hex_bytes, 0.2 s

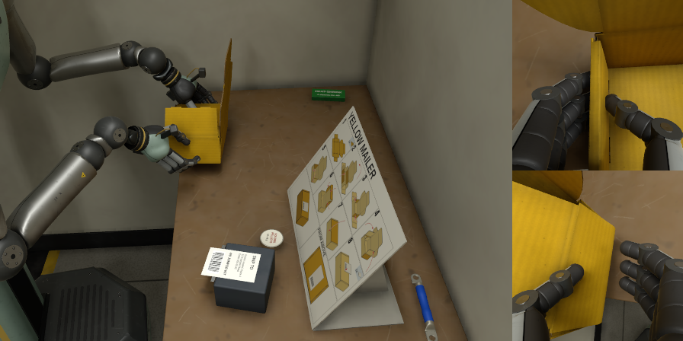R -198 836 1042, 63 61 48, 20 47 -86, 39, tips 0 -24 142, 23 32 147, 0 33 147, -23 32 147. L -163 896 1299, 63 78 -1, -8 5 -100, 2, tips 0 15 140, 23 -9 150, 0 -5 148, -23 -1 146. Base. Camera 942, -1 66 75, 100 2 0

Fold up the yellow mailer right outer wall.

7FB7F080980080080085A8007E58068008008008008008008008008008018057FD800800800FFF800800800800800800800800800800800800800800800
